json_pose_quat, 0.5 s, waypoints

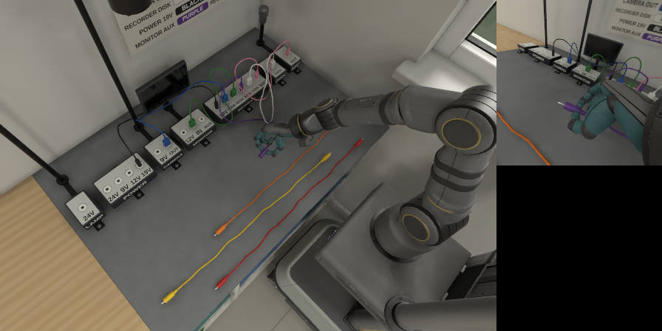R 462 102 884, -9 52 -85, 99 16 0, 2, tips 14 27 90, 15 48 92, 5 37 54. Base. Camera 213 452 1655, 29 -34 -90, -69 -72 5
{"arm": {"position": [0.462, 0.102, 0.884], "rotation": [0.211, -0.623, -0.732, -0.178], "gripper": 0.002, "thumb": [0.014, 0.027, 0.090], "index": [0.015, 0.048, 0.092], "middle": [0.005, 0.037, 0.054]}, "base": [0.000, 0.000, 0.000]}

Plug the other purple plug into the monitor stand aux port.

{"arm": {"position": [0.478, 0.105, 0.916], "rotation": [0.167, -0.585, -0.772, -0.184], "gripper": 0.000, "thumb": [0.018, 0.051, 0.075], "index": [0.020, 0.027, 0.076], "middle": [0.005, 0.037, 0.053]}}
